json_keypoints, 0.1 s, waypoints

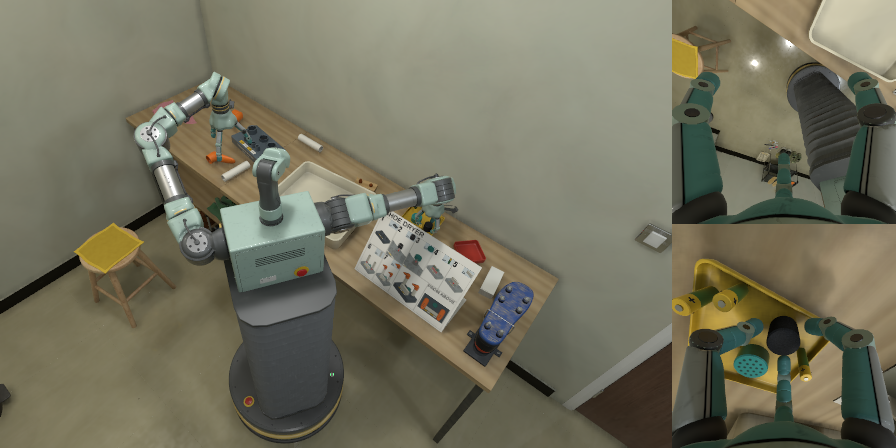R 214 -729 34, 0 0 -100, -54 84 0, 54, tips 0 -35 147, 30 17 147, -30 17 147. L 513 53 424, 0 0 -100, 0 -100 0, 142, tips 0 82 147, 71 -41 147, -71 -41 147. Base. Camera -795 131 1429, 61 -25 -75, -33 -94 5
{"right": {"points": [213.7, -728.8, 153.8, 233.7, -760.2, 33.9, 194.0, -697.9, 33.7], "thumb": [0.0, -35.0, 146.8], "index": [30.3, 17.4, 146.8], "middle": [-30.2, 17.4, 146.8]}, "left": {"points": [513.1, 53.1, 544.1, 512.9, -27.7, 424.0, 512.9, 134.4, 424.3], "thumb": [0.0, 82.0, 146.6], "index": [71.1, -41.0, 146.5], "middle": [-71.1, -41.1, 146.5]}, "base": [0.0, 0.0, 0.000]}

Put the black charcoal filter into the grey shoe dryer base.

{"right": {"points": [213.6, -728.7, 154.0, 231.3, -755.8, 34.2, 196.6, -702.3, 33.9], "thumb": [0.0, -29.0, 146.8], "index": [25.3, 14.4, 146.8], "middle": [-25.3, 14.4, 146.8]}, "left": {"points": [512.9, 53.2, 544.1, 512.8, -27.8, 424.1, 512.9, 134.3, 424.2]}, "base": [-0.5, 0.4, 0.000]}
